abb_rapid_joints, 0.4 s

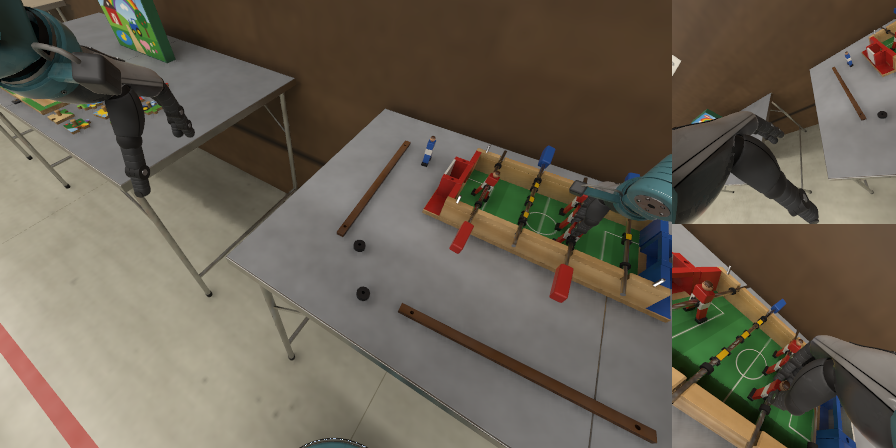R joints 82 65 -89 90 46 -59 73, 576 -446 89, 0 2 -100, 85 -52 0, 12, tips 15 31 124, 20 58 126, 4 59 125. L joints 86 59 -49 131 71 -103 61, 447 245 319, -3 0 -100, -100 0 3, 96, tips 15 12 123, 21 -106 124, 4 -106 125. Torso joints 266. Base. Camera 160 6 556, 63 5 -77, 8 -100 0
T_ROB_R: MoveAbsJ [81.9,64.6,-89.2,90.1,46.5,-58.6,73.0], vmax, fine, tool0;
T_ROB_R: g_MoveTo 12.3;
T_ROB_R: Set_thumb [15.3,31.2,124.4];
T_ROB_R: Set_index [20.1,58.1,125.8];
T_ROB_R: Set_middle [4.1,58.9,125.1];
T_ROB_L: MoveAbsJ [86.3,58.6,-48.8,131.0,70.6,-102.8,61.4], vmax, fine, tool0;
T_ROB_L: g_MoveTo 96.0;
T_ROB_L: Set_thumb [15.2,12.0,123.1];
T_ROB_L: Set_index [21.2,-105.7,124.2];
T_ROB_L: Set_middle [4.1,-106.2,125.3];
Set_torso [266.5];
Set_base [0.0,0.0,0.0];

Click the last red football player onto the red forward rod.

T_ROB_R: MoveAbsJ [79.8,63.4,-89.6,87.8,45.3,-56.3,73.8], vmax, fine, tool0;
T_ROB_R: g_MoveTo 0.0;
T_ROB_R: Set_thumb [18.4,56.3,114.4];
T_ROB_R: Set_index [19.9,40.7,118.9];
T_ROB_R: Set_middle [4.5,52.0,122.0];
T_ROB_L: MoveAbsJ [86.4,58.1,-49.1,130.6,70.4,-103.0,61.3], vmax, fine, tool0;
Set_base [0.1,0.0,0.0];
